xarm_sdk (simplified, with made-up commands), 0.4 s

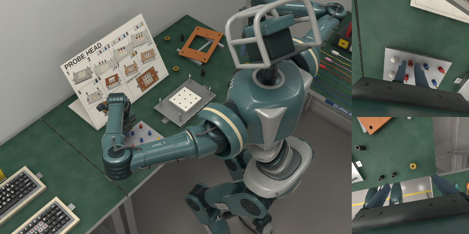R 301 -340 140, 1 1 -100, 0 -100 -1, 110. L 411 316 45, -1 0 -100, 1 -100 0, 22. Base. Camera -385 871 1357, 43 -45 -78, -74 -68 -1
right.set_servo_cartesian([301.2, -339.9, 140.1, -179.7, -0.3, -0.1])
right.set_gripper_position(850)
left.set_servo_cartesian([411.4, 316.0, 44.6, 180.0, 0.4, 0.5])
left.set_gripper_position(171)
base.move(0.0, 0.0, 0.0)

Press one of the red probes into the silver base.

right.set_servo_cartesian([301.3, -340.2, 140.2, -179.7, -0.3, -0.1])
left.set_servo_cartesian([411.4, 316.2, 44.9, 180.0, 0.4, 0.5])
left.set_gripper_position(1)
base.move(-0.2, 0.1, 0.0)
